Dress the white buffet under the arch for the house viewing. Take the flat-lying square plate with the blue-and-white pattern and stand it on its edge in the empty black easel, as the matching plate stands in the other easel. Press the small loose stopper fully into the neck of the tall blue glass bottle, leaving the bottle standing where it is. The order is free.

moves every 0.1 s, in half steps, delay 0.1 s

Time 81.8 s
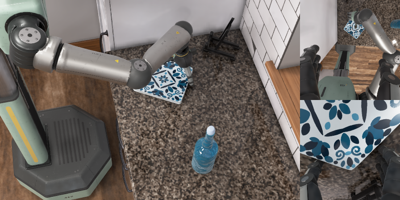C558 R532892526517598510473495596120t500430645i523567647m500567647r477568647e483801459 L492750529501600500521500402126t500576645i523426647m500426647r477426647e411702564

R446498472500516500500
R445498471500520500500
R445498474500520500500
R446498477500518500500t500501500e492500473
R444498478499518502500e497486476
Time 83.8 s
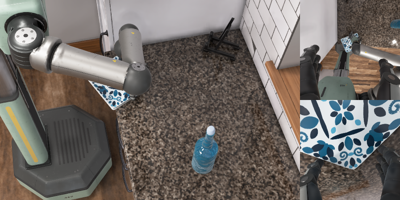C558 R484887510520598500530493595119t500430645i523567647m500567647r477568647e483785446 L492750529501600500521500402126t500576645i523426647m500426647r477426647e412702564

R480460483530496492500t500506500i500501500m500495500r500495500e457482394
R463474479542494488500t500509500m500492500r500492500e423504356
R453478477548496487500t500510500m500490500r500490500e389522331
R449482479548498487500t500509500m500490500r500490500e360534338
R448486480549498490500t500507500m500489500r500489500e339530357
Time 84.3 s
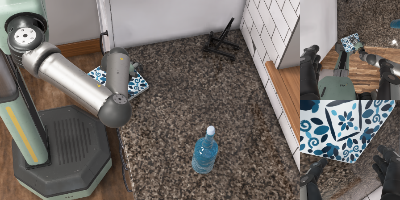C558 R475880505529589536524457587098t500441645i523568647m500557647r477557647e460786410 L492750528501600500521500402126t500576645i523426647m500426647r477426647e412702564

R444488483550500491500t500505500m500489500r500489500
R443488480552502488500t500505500m500489500r500489500
R434492476555502487500t500505500m500489500r500489500
R426496470561506486500t500506500m500488500r500488500
R423506468563510483500t500507500m500489500r500489500
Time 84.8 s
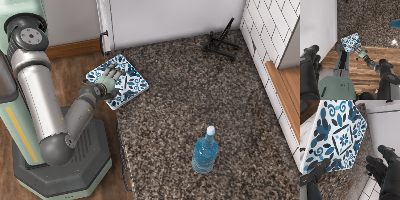C558 R459877500537559572520419555074t500448645i523568647m500540647r477540647e425788389 L492750529501600500521500402126t500576645i523426647m500426647r477426647e412702564

R421516467560512481500t500507500m500495500r500495500
R423530468557512479500t500507500m500496500r500496500
R430544471552512475500t500507500
R439548479546510476500t500507500
R452544488535508481500t500508500
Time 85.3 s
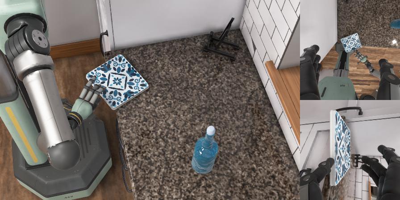C558 R441884492551511585506401509058t500457645i523568647m500533647r477533647e430815399 L493750529500600500521500402126t500576645i523426647m500426647r477426647e412702564

R469540495526508484500t500504500e455600547
R478540497522506486500t500504500e423578529
R482540495518506488500t500502499i500499500m500499499r500499499e407562521
R489534492512506489500t500513498i500493502m500493499r500493499e419546519
R495524494507504493500t500502500i500498500m500501500r500501500e445530515
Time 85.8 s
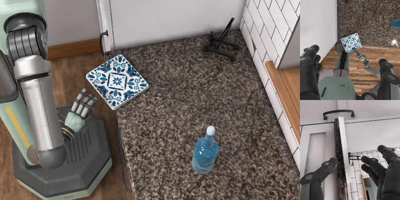C558 R436894489555487582493401489049t500464645i523566647m500531646r477531646e411835407 L492750529501600500521500402126t500576645i523426647m500426647r477426647e412702564

R498512499t500501500i500496499m500502500r500502500e474512506
Ri500495498e493502503
Ri500492499
Ri500491500
Ri500490500
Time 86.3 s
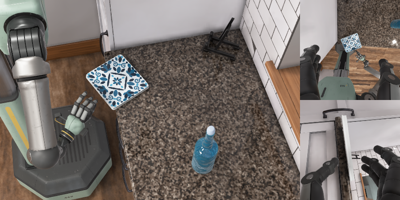C558 R436895489556486582492401488049t500466645i523556646m500533646r477533646e408836408 L492750529500600500521500402126t500576645i523426647m500426647r477426647e412702564

Ri500489500
Ri500488500
R497500500i500488500
Ri500488500
R496498502t500505499i500498500m500497500r500498500
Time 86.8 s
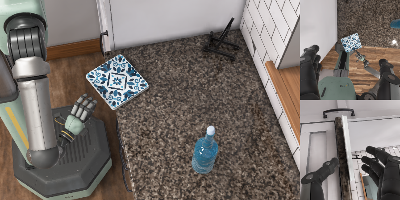C558 R436896489556486582492401488050t500465645i523539646m500533646r477533646e408836408 L492750529501600500521500402126t500576645i523426647m500426647r477426647e412702564

Rt500514497i500497500m500493499r500493499
Rt500501500i500499500m500499500r500499500
R501500506t500500501i500495500m500498500r500498500
R505498511m500499501r500499501
R512498521i500495500e498498496
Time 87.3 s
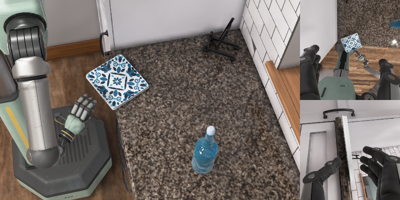C558 R437895490556486582492401488041t500470645i523535646m500529646r477530646e408837408 L492750529501600500521500402126t500576645i523426647m500426647r477426647e412702564

R521498529i500495500e496496495
R525498534500498500500t500501500i500495500r500499500e501498498
R526498536i500500501m500499500e504500501
R527498538498498499500i500497500m500500499e503502502
R528498540498496499500t500501500i500499500m500498500r500499500e509504504
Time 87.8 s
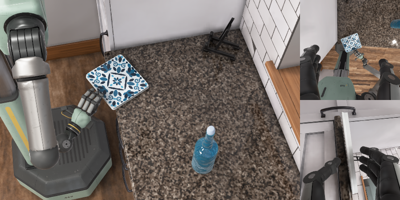C558 R444896499555486582492401488040t500470645i523531647m500528647r477529647e408837408 L492750529501600500521500402126t500576645i523426647m500426647r477426647e412702564

R527498538t500504500i500495500m500495500r500495500
R525498534t500505500i500495500
R518498527t500505500i500495500m500495500r500495500
R512498518500498500500t500505500i500494500m500495500r500495500
R503500510t500505500i500495500m500495500r500495500
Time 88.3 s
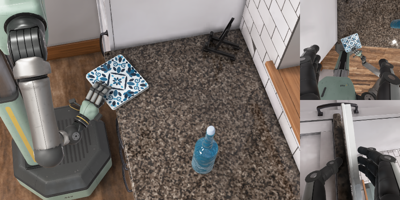C558 R450895506554486583492401488029t500475645i523524647m500522647r477523647e412839410 L492750529501600500521500402126t500576645i523426647m500426647r477426647e412702564

Rt500505500i500495500m500495500r500495500
Rt500505500i500494500m500495500r500495500
Rt500505500i500495500m500495500r500495500
R499496502t500505500i500494500m500495500r500495500
Rt500505500i500494500m500495500r500495500
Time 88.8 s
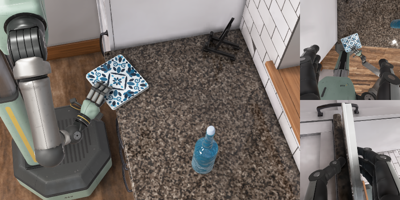C558 R450895507553486583492401488014t500482645i523516647m500515647r477515647e412839410 L492750529501600500521500402126t500576645i523426647m500426647r477426647e412702564

Rt500505500i500494500m500495500r500495500
Rt500505500i500494500m500495500r500495500
Rt500505500i500494500m500495500r500494500
Rt500499500i500494500m500495500r500494500
Ri500495500m500495500r500494500
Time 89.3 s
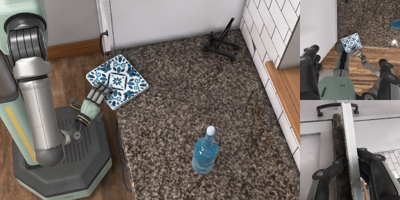C558 R450895507553486583492401488004t500486646i523508647m500508647r477508647e412838410 L492750529501600500521500402126t500576645i523426647m500426647r477426647e412702564

Rt500509496i500496498m500497498r500497498
R497494500501500498500t500520491i500493496m500493496r500494496
R499490502504500498500t500528485i500489493m500489493r500489493
R498480503509500494500t500526486i500489494
R498472503514500490500i500488494m500488494
R498468503518500488500t500524487i500487494
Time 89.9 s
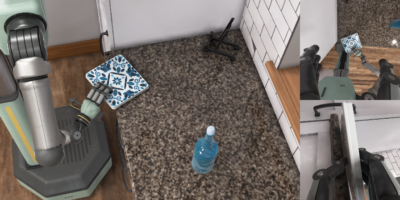C558 R450893507553481583490402484000t500489644i523507646m500507646r477506646e411840411 L492750529501600500521500402126t500576645i523426647m500426647r477426647e412702564

R498466503519500487500i500486493
R499470502515502489500t500523488i500485493
R499478502510502492500e481510509
R499490502505500496500e483504503
hold
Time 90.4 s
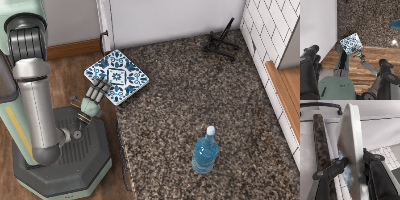C558 R450886507551467579482406472000t500489644i523508647m500507646r477506646e407842414 L492750529501600500521500402126t500576645i523426647m500426647r477426647e412702564

hold
R498496503502500497500
hold
hold
R506484499498500496500i500484492m500486493r500489495
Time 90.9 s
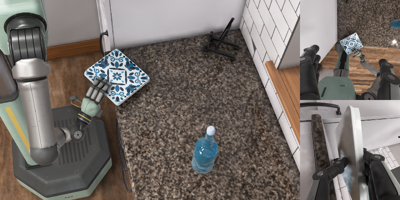C558 R450886507551466579482406471000t500489644i523508647m500507646r477506646e406843414 L492750529501600500521500402126t500576645i523426647m500426647r477426647e412702564

R516470499494498491500
R534450497490494483500
R550436498486492478500
R567430503481492475500
R575432508481490472500
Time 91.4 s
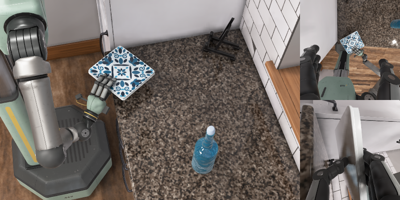C558 R459875506544468584472406479000t500489644i523508647m500507646r477506646e419830405 L492750529501600500521500402126t500576645i523426647m500426647r477426647e412702564

R578440514481490472500
R581446517481490472500
R584452523481490472500
R589454526479492471500e555462502
R592460525479492471500
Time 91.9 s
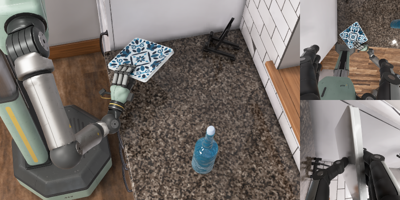C558 R481861511528476593450414492000t500489644i523508647m500507646r477507646e433818402 L492750529501600500521500402126t500576645i523426647m500426647r477426647e412702564

R594464527479492471500
R591468530478492472500
R594468534478494472500t500522489
R592472535478496472500
R592474535479496471500
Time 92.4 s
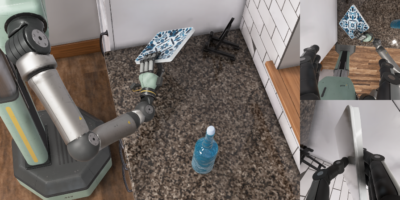C558 R507854519517489598430428505000t500489644i523507646m500507646r477507646e447812407 L492750529501600500521500402126t500576645i523426647m500426647r477426647e412702564

R592476535479494471500
R590480536479494471500e568478550
R591482537479496471500
R588484538482496470500
R588484538482496470500
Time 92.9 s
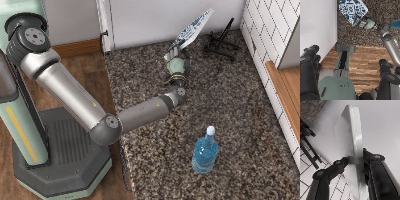C558 R533850528511505599414451513000t500489644i523507646m500507646r477507646e464807421 L492750529501600500521500402126t500576645i523426647m500426647r477426647e411701564

R584486537482496470500
R584486537485496470500r500487493
R580492536487498474500
R572494536489498480500
R559498531493500485500
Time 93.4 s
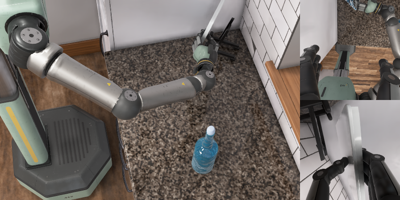C558 R556848538510517598404476514000t500489644i523506646m500507646r477507647e478803442 L492750529501600500521500402126t500576645i523426647m500426647r477426647e411701564

R538500522
R521498512
R507496505
hold
Rt500522489i500487494r500486493
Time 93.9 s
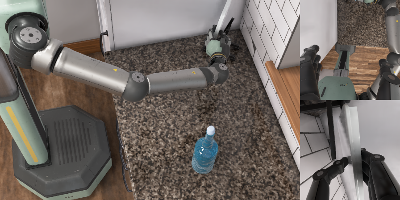C558 R564849542511519598403481515000t500489644i523506645m500507646r477507647e480803451 L492750529501600500521500402126t500576645i523426647m500426647r477426647e411701564

hold
R496496502
hold
R496496502503500500500
R496500502504500498500
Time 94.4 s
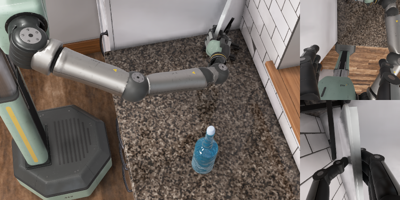C558 R564849542511519598403481515000t500489644i523506645m500507646r477507647e480804451 L492750529501600500521500402126t500576645i523426647m500426647r477426647e411701564

R496506502508502496500
R495512504513504492500
R495518504516506491500
R494520505516506491500
R495522504513504495500
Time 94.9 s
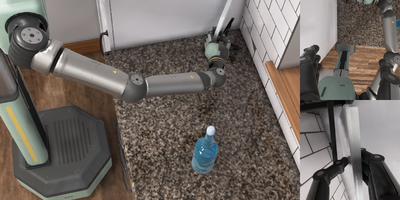C558 R565853542515510598403484516000t500489644i523506645m500507646r477507647e478812454 L492750529501600500521500402126t500576645i523426647m500426647r477426647e411701564

R493524503511504495500
R492524504i500488495m500486493r500485492
R492524504
R492520504
R492518501
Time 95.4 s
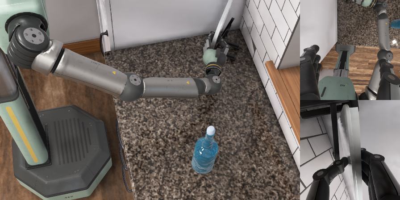C558 R564861543517504598403485517000t500489644i523506646m500507646r477507647e476819461 L492750529501600500521500402126t500576645i523426647m500426647r477426647e411701564

R492512501
R490510503
R490506503
R493502503
R493500503
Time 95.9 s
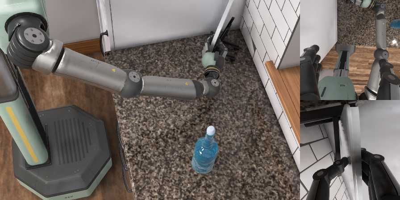C558 R563864543517504598403486517000t500489644i523507646m500507646r477507646e475821465 L492750529501600500521500402126t500576645i523426647m500426647r477426647e411701564

hold
hold
hold
R495498504t500516493i500490495m500489495r500489495
Rt500506498i500496499m500496499r500496499
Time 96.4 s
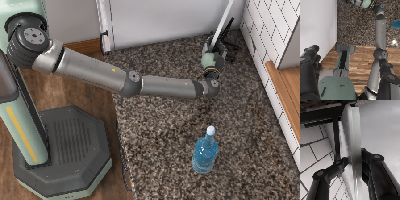C558 R564865543517504598403486517000t500489644i523507646m500507646r477507646e475821466 L492750529501600500521500402126t500576645i523426647m500426647r477426647e411701564

Rt500499500i500501500m500501500r500501500
R494498501497500500500
Ri500501499m500501499r500501499
Rt500499500
Rt500497500i500503500m500503500r500503500
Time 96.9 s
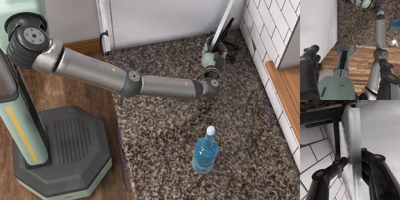C558 R564865543517505598403485518004t500487645i523509646m500509646r477509646e475821466 L492750529501600500521500402126t500576645i523426647m500426647r477426647e411701564

Rt500493500i500509500m500509500r500509500
Rt500488500i500512501m500512501r500512501
Rt500483499i500513500m500513500r500513500
Rt500483499i500510500m500510500r500510500
Rt500487499m500506500r500506500
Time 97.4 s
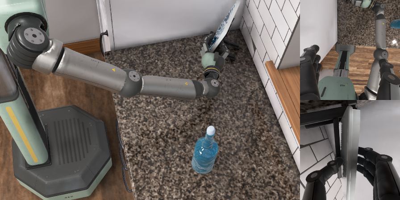C558 R563865543517505598403485517034t500471644i523523647m500523646r477522646e475821465 L492750529501600500521500402126t500576645i523426647m500426647r477426647e411701564

Rt500498500
R496496502t500505501
R497496500t500507501
hold
R500496497502502501500
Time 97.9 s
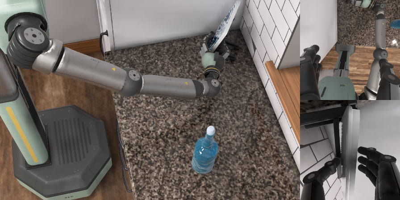C558 R564865543517505598403485517036t500471645i523526647m500525646r477525646e475821466 L492750529501600500521500402126t500576645i523426647m500426647r477426647e411701564

R503496495501504506500
R505498493503508510500
R507496493503510510500
R507498490502510511500
R500496486501508508500
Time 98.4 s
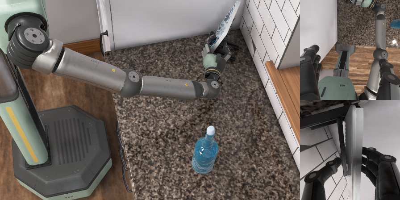C558 R567865541523504597406477524035t500472645i523526647m500525646r477525646e475821465 L492750529501600500521500402126t500576645i523426647m500426647r477426647e411701564

R491496479
R480494459
R471492443500500500500
R467492433
R463490430
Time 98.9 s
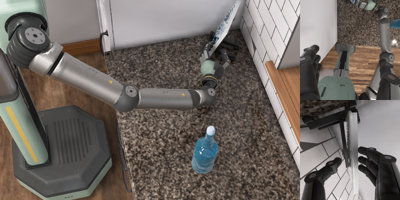C558 R563864529525504597406475525035t500473645i523526647m500525646r477525646e471820446 L492750529501600500521500402126t500576645i523426647m500426647r477426647e411701564

R454488436
R445486447
R435482460
R432482472e469476432
R444484485
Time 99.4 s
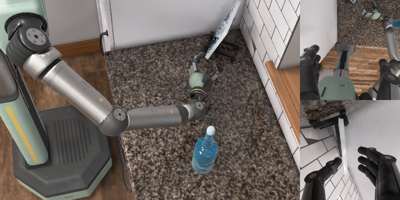C558 R548861515525504597406476526035t500473645i523526647m500525646r477525646e462815424 L492750529501600500521500402126t500576645i523426647m500426647r477426647e411702564

R464488492
R482494497
hold
hold
R496496502
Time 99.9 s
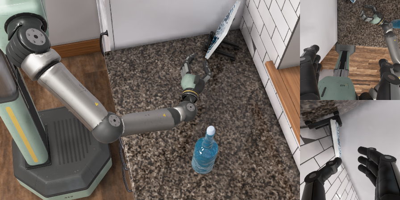C558 R544860514525504597406476525035t500473645i523526647m500525646r477525646e460813420 L492750529501600500521500402126t500576645i523426647m500426647r477426647e412702564

R496496502
hold
hold
hold
hold
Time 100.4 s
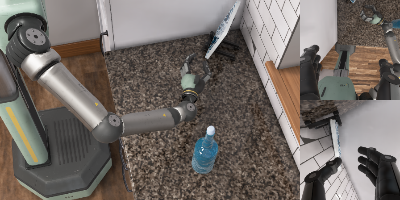C558 R544860514525504597406476525035t500473645i523526647m500525646r477525646e460813420 L492750529501600500521500402126t500576645i523426647m500426647r477426647e411702564

hold
hold
hold
hold
hold
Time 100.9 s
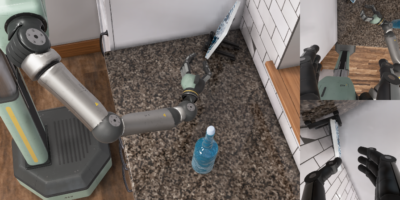C558 R544860514525504597406476525035t500473645i523526647m500525646r477525646e460813420 L492750529501600500521500402126t500576645i523426647m500426647r477426647e411702564

done
